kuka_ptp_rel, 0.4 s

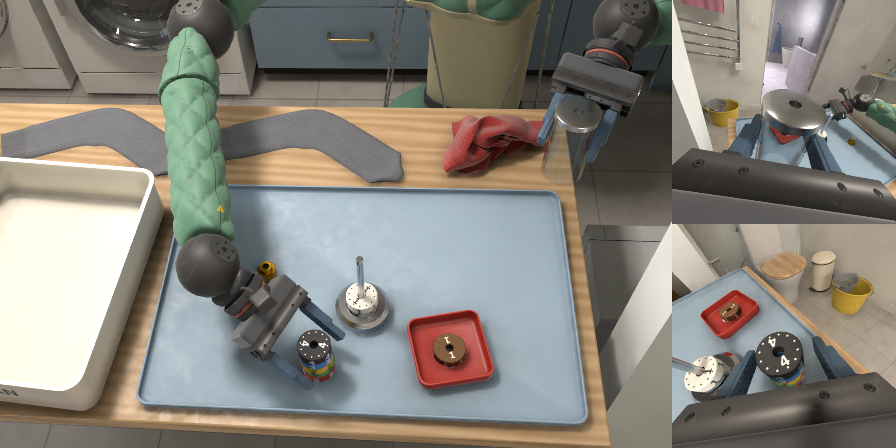R joints 83 12 -81 49 -53 57 -62, 1051 122 54, 7 82 -57, 100 -9 0, 77. L joints 127 77 -119 136 29 -54 -101, 714 349 259, 96 -8 -26, -9 -100 0, 57. Torso joints 507. Camera 1428 387 1023, -50 -29 -82, -42 90 -6

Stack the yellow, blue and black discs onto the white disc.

R: PTP_REL {A1 -0.20, A2 -0.09, A3 0.33, A4 -0.04, A5 -0.42, A6 0.08, A7 0.14}
R: GRIP(36.7)
L: GRIP(47.2)
